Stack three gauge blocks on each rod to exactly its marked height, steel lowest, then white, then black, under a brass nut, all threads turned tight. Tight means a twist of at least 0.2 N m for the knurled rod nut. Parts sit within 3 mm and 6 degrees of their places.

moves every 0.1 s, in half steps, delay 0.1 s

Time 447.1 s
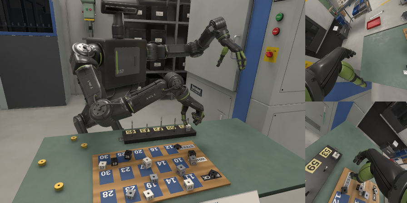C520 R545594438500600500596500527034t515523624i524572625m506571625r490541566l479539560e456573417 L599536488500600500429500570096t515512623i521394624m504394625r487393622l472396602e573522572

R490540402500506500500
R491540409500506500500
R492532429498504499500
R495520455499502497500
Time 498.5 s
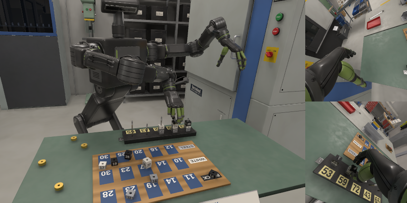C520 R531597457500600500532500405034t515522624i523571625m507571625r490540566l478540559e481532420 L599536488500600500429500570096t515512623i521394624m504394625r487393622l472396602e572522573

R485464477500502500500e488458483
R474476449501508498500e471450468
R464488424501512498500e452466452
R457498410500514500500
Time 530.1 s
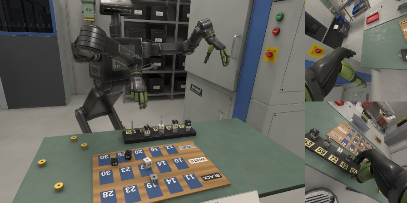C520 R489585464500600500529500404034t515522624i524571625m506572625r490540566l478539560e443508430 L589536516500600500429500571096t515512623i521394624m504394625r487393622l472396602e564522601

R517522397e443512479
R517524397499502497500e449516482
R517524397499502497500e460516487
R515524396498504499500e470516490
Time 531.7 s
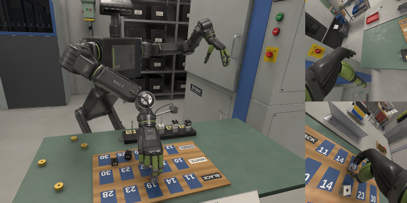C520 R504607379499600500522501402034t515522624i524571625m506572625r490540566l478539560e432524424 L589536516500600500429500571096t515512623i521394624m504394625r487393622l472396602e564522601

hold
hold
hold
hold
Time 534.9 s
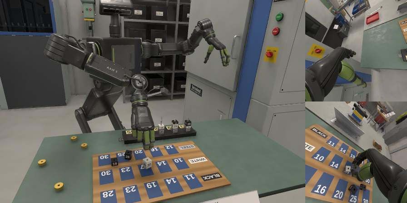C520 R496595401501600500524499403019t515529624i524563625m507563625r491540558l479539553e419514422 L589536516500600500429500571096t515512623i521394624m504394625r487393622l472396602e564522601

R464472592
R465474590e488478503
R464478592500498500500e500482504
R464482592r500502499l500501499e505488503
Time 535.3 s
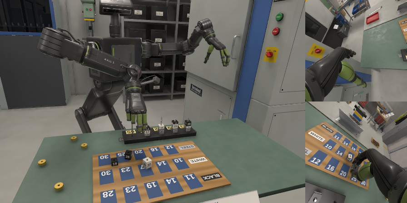C520 R489589420500600500525500403019t515529624i524563625m507563625r490541557l479540552e415510423 L589536516500600500429500571096t515512623i521394624m504394625r487393622l472396602e564522601

R465488590e514492503
R468494584502498501500e522494504
R476502562e524500505
R487510536
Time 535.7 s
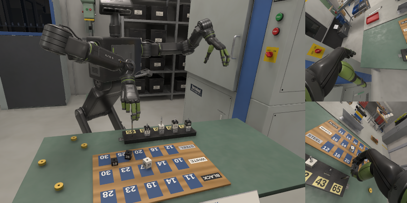C520 R482586439500600499526499403019t515529624i524563625m507563625r490543556l478541551e417508423 L589537516500600500429500571096t515512623i521394624m504394625r487393622l472396602e564522601

R492510516
hold
hold
hold
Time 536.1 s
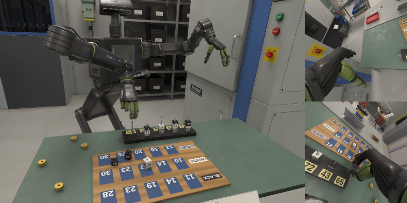C520 R480588444500600500526500404019t515529624i524563625m507563625r490543556l478541551e420509423 L589536516500600500429500571096t515512623i521394624m504394625r487393622l472396602e564522601

hold
hold
R498508499500498500500
R496518498500496500500
R496518498
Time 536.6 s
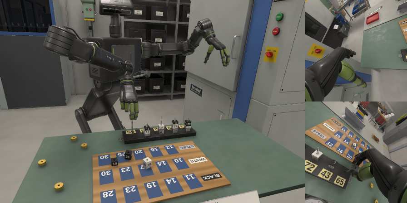C520 R480589444500600500527500404019t515529624i524563625m507563625r490543556l478541551e420509423 L589536516500600500429500571096t515512623i521394624m504394625r487393622l472396602e564522601

R498516499
R497522501
R497530501
R500546500e519526498
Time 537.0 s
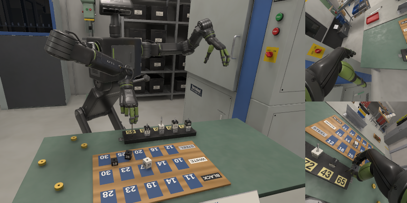C520 R480594444500600500528500404019t515529624i524563625m507563625r490543556l478541551e421512423 L589536516500600500429500571096t515512623i521394624m504394625r487393622l472396602e564522601

R499560502t502517494m499491496
R497562501e507556495
R497556501e498562495
R498538499e503540499
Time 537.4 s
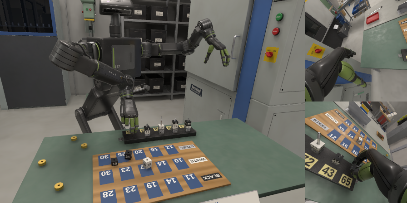C520 R480607444499600500528500404019t516529624i524563625m506563625r490543556l478541551e424521422 L589537516500600500429500571096t515512623i521394624m504394625r487393622l472396602e564522601

R498520499t501513496i499494498m500493497e506514501
R497508501t500505499i500498499m500498499
Rt500499500i500501500m500501500
Rt500497500i500503500m500503500
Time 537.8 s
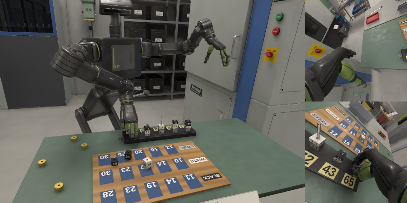C520 R480612444500600500528500404020t516528624i524564625m507563625r490543556l478541551e425526422 L589536516500600500429500571096t515512623i521394624m504394625r487393622l472396602e564522601

Rt500495500i500505500m500505500
Rt500494500i500507500m500508500r500498504l500500503
Rt500496500i500505500m500506500r500499504l500499503
Rm500503500r500498507l501498506
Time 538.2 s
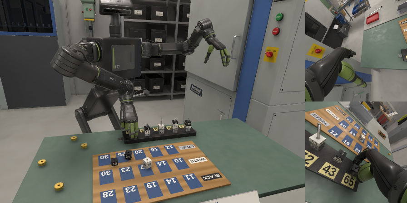C520 R480612444500600500528500404032t516523624i524570625m507570625r490542558l478541552e425526422 L589536516500600500429500571096t515512623i521394624m504394625r487393622l472396602e564522601

Rt499500500l500499504
Rr500500504l500500503
Rr500500502l500500502
Rr500500502
hold
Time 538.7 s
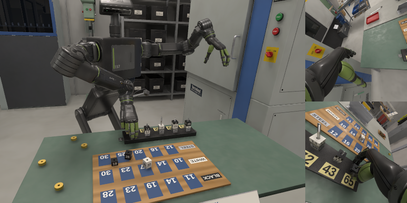C520 R480612444500600500528500404034t515522624i524571625m507572625r490541564l478540558e425526422 L589536516500600500429500571096t515512623i521394624m504394625r487393622l472396602e564522601

Rr500500502l501500501
hold
R498494499
R498480499l500500501
R497462501
R497434501
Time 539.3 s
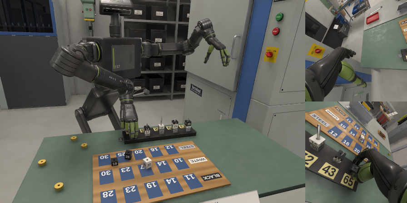C520 R480610444500600500528500404034t515522624i524571625m507572625r490541566l479540559e424525422 L589536516500600500429500571096t515512623i521394624m504394625r487393622l472396602e564522601

R500412496500498500500e477446502
R507408477500492500500e462438504
R515422456500486500500e448450501
R524450429500484500500e450472502
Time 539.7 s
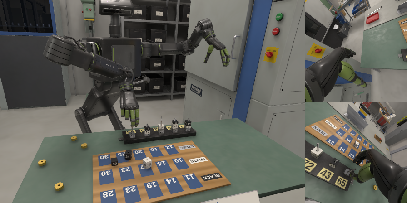C520 R481593442500600500530500405034t515522624i524571625m507571625r490541566l478539560e418515422 L589536516500600500429500571096t515512623i521394624m504394625r487393622l472396602e564523601

R532478411500482500500e457488501
R536502404500482500500e471504499
R536514404500482500500e486510497
R534530408500482500500e502518496
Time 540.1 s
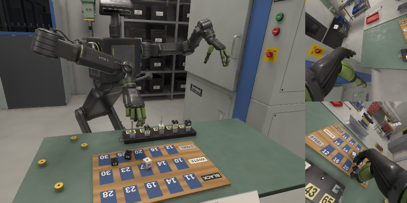C520 R488588424500600500543500410034t515522624i524571625m507571625r490541566l478539560e409512422 L589537516500600500429500571096t515512623i521394624m504394625r487393622l472396602e564523601

R533540409498482499500e509524495
R532548417498482499500e518530495
R528550425498484499500e526526497
R518544449499488497500
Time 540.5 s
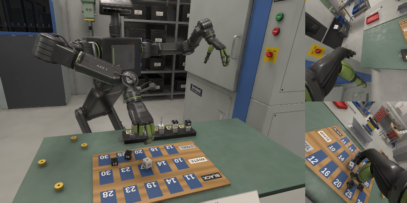C520 R495596404499600500555501416034t515522624i524571625m507571625r490541566l478539560e411516421 L589536516500600500429500571096t515512623i521394624m504394625r487393622l472396602e564522601

R511534474499492497500
R503520490500496500500
R500506500500498500500
hold
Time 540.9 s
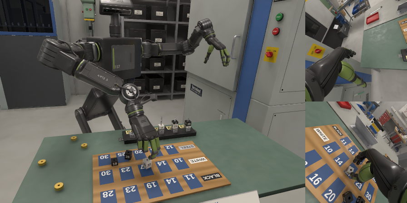C520 R498603396500600500560500420034t515522624i524571625m507571625r490541566l478539560e415520421 L589536516500600500429500571096t515512623i521394624m504394625r487393622l472396602e564522601

hold
R497510501
R497520501
R497526501
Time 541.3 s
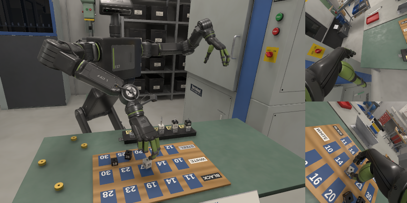C520 R498604396500600500561500420034t515522624i524571625m507571625r490541566l478539560e415521421 L589536516500600500429500571096t515512623i521394624m504394625r487393622l472396602e564522601

R499528502t500505500i500495500m500494500
R499526502t500501500i499500500m500499500
R497520501t501507499i499497499m500497499r500500499l500500499
R497508501t500503500i500496500m500495500r500499500l500499500
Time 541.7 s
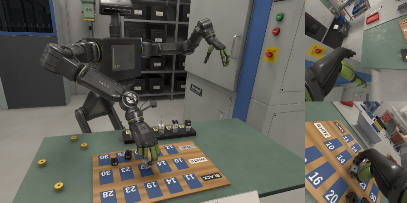C520 R498611397500600500561500420029t515525624i523569625m507569625r490541566l478539560e416525421 L589536516500600500429500571096t515512623i521394624m504394625r487393622l472396602e564522601

R497502501i501497500m500496500
Rt500502501i501498501m500496501
Rt500503500i500496500m499500500
Rt500499500
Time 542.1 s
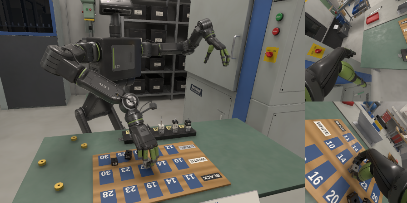C520 R498612397500600500561500420023t515528624i524566625m507565626r490540566l478539560e416525421 L589536516500600500429500571096t515512623i521394624m504394625r487393622l472396602e564522601

Rt500503499i499498499m500497499
Rt501511497i499496499m500494498r500501498l501501498
Rt502519495i499494498m500491497r500500497l501501497
R499490502t502519495i499493498
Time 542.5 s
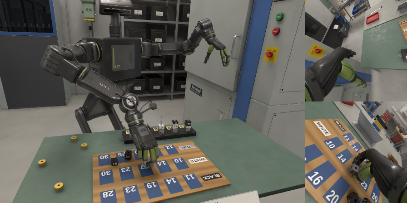C520 R498612397500600500561500420021t515528624i523564625m506564625r490540566l478539559e416525421 L589536516500600500429500571096t515512623i521394624m504394625r487393622l472396602e564522601

R498474504i499492498m500491497r500500497l501500497
R491456518500504500500t501517495r500500497e487474500
R482440542500510500500r500500497l501500498e479464501
R475434564500514500500m499490496r500500497l500500498e477466502
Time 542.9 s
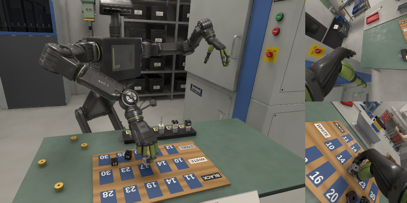C520 R497606399500600500559500419019t515530624i524565625m507564625r490540562l479539555e413520421 L589536516500600500429500571096t515512623i521394624m504394625r487393622l472396602e564522601

R469440576500518500500e479470503
R468444584500520500500r500501497l500500498
R467450586500520500500
R466454588500520500500
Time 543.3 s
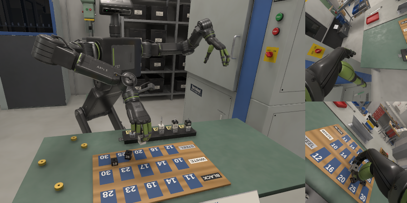C520 R492594414500600500549500413019t515530624i524565625m506564625r490540559l479539553e409516421 L589536516500600500429500571096t515512623i521394624m504394625r487393622l472396602e564522601

R465456590502520501500r499501498l500501499e513476504
R465462590501520503500e527474504
R465472590499520502500e538482503
R472484575500516500500e538490503
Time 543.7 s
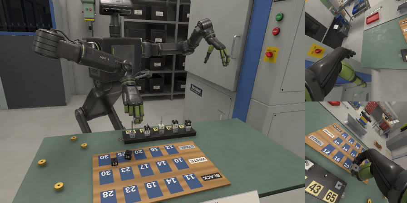C520 R484585433500600500535500406019t515530624i524565625m506564625r490541557l479540552e411511422 L589536516500600500429500571096t515512623i521394624m504394625r487393622l472396602e564522601

R481500548502510501500r500502499l500501499e533498505
R489506526502506501500
R495504511
hold
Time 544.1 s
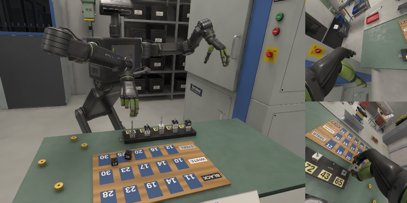C520 R480584444500600500527500404019t515530624i524564625m506564625r490543556l478541551e418510423 L589537516500600500429500571096t515512623i521394624m504394625r487393622l472396602e564523601

hold
R497506501500494500500
R496514500500488500500
R496516498500490500500
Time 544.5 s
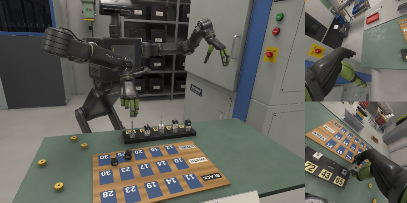C520 R480586444500600500529500404019t515530624i524564625m506564625r490543556l478541551e417511422 L589536516500600500429500571096t515512623i521394624m504394625r487393622l472396602e564522601

R496514498
R498514499
R497520501
R497536501
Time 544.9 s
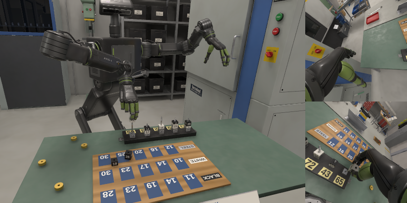C520 R480589444500600500532500405019t515530624i524564625m506564625r490543556l478541551e417513422 L589536516500600500429500571096t515512623i521394624m504394625r487393622l472396602e564522601

R497552501
R499554502e519530498
R500546500e516524499
R498532499e509520500
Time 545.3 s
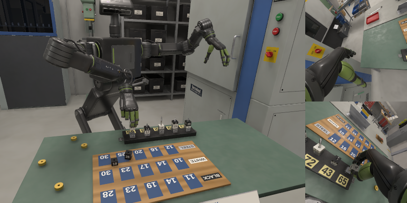C520 R480599444500600500532500405019t515530624i524565625m506564625r490543556l478541551e420519422 L589536516500600500429500571096t515512623i521394624m504394625r487393622l472396602e564522601

R497520501t500512496i499494498m500493497e506514501
Rt500504499i500498499m500498499
Rt500499500i500501500m500501500
Rt500497500i500504500m500503500
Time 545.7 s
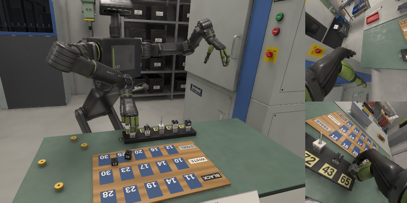C520 R480604444500600500532500405019t515529624i523564625m506564625r490543556l478541551e421522422 L589537516500600500429500571096t515512623i521394624m504394625r487393622l472396602e564523601

Rt500495500i500505500m500505500
Rt500494500i500507500m500508500r500498504l500500503
Ri500504500m500505500r500499504l500499503
Rr500498507l501498506
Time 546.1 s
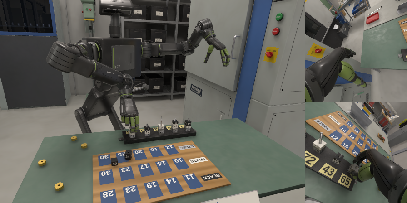C520 R480604444500600500532500405030t515525624i524570625m506569625r490543556l478541551e421522422 L589536516500600500429500571096t515512623i521394624m504394625r487393622l472396602e564523601

Rt500499500r500500504l501499504
Rr500500504l500500503
Rr500500502l500500502
Rr500500502
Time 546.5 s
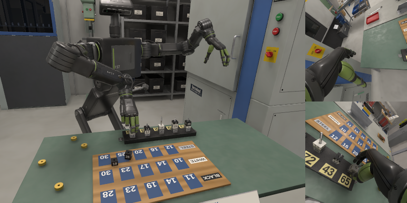C520 R480604444500600500532500405034t515522624i524572625m506572625r490541563l478540557e421522422 L589536516500600500429500571096t515512623i521394624m504394625r487393622l472396602e564523601

hold
Rr500499501l501500501
Rr500499501
hold
Rr500500501l500499501
hold
R496498498
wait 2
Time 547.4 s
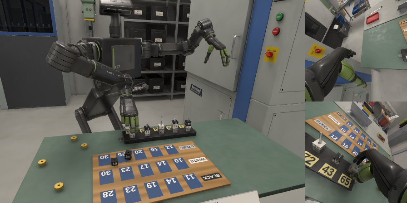C520 R480604444500600500532500405034t515522624i524572625m506572625r490540566l478539560e421522422 L589536516500600500429500571096t515512623i521394624m504394625r487393622l472396602e564523601

hold
R497482501
R496462498
R495440488
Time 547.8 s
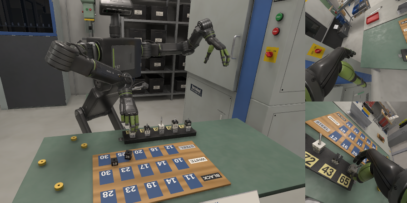C520 R480602444500600500532500405034t515522624i524572625m506572625r490540566l478539560e421521422 L589536516500600500429500571096t515512623i521394624m504394625r487393622l472396602e564523601

R489426472e453450501
R481440444
R475466419500502500500
R469496405
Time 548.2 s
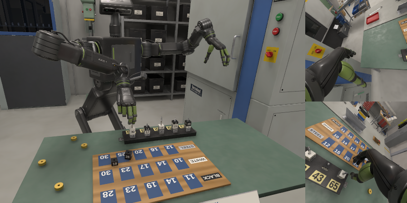C520 R477589432500600500532500405034t515522624i524572625m506572625r490540566l478539560e405513422 L589536516500600500429500571096t515512623i521394624m504394625r487393622l472396602e564522601

R471516401
R473532405500502500500
R473542409
R474550416
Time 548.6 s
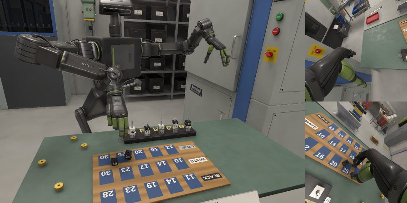C520 R471594414500600501531501405034t515522624i524572625m506572625r490540566l478539560e394517423 L589536516500600500429500571096t515512623i521394624m504394625r487393622l472396602e564522601

R477552424498502499500
R485546448
R491534473
R497516492
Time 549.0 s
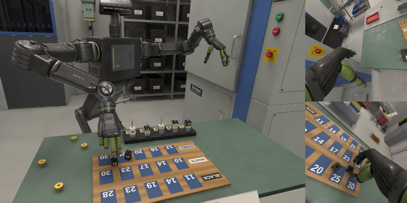C520 R467605400500600500530500405034t515522624i524572625m506572625r490540566l478539560e390522423 L589536516500600500429500571096t515512623i521394624m504394625r487393622l472396602e564522601

hold
hold
hold
hold
hold
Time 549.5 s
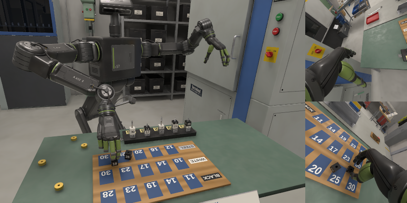C520 R467606399500600500530500405034t515522624i524572625m506572625r490540566l478539560e391523423 L589536516500600500429500571096t515512623i521394624m504394625r487393622l472396602e564522601

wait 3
R500508500
R500520500
R499526502
R499528502t500505500i500495500m500494500
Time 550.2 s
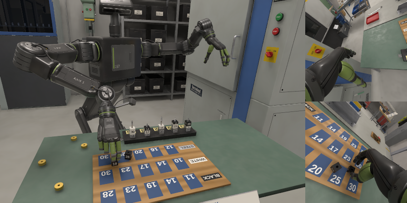C520 R467609399500600500530500405034t515522624i524572625m506572625r490540566l478539560e392524423 L589536516500600500429500571096t515512623i521394624m504394625r487393622l472396602e564522601

R499524502t500501500i500499500m500499500
R499520502t501507499i500497500m500497499r500500499l500501499e504516500
Rt500504500i500496500m500495500r500499500l501500500e497516501
R497502501m500496500r500499500
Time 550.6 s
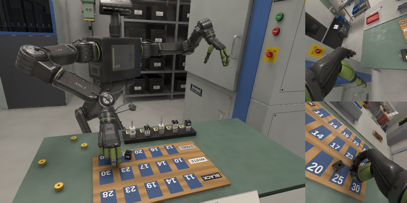C520 R467615399500600500530500405027t515526624i524569625m506568625r490540566l478539559e393528423 L589537516500600500429500571096t515512623i521394624m504394625r487393622l472396602e564522601

Ri500496500m500496500r500500501
Rt500498500i500495500m500501500
Rt500504499i500498499m500498499r500501499
R500498500t501512497i499496499m500495498r500500497l500500498
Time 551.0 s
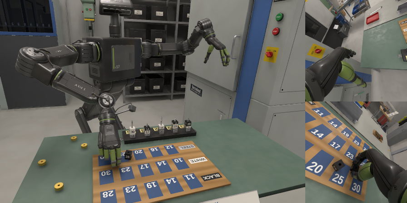C520 R467615399500600500530500405022t515527624i524565625m506565625r490540566l479539560e393528423 L589536516500600500429500571096t515512623i521394624m504394625r487393622l472396602e564522601

R500496500t502520494i499494498m500491497
R499484502t502518495r500500497l501500497
R500468509i499491497m500491497r500500497l501501497
R506450528r500500497
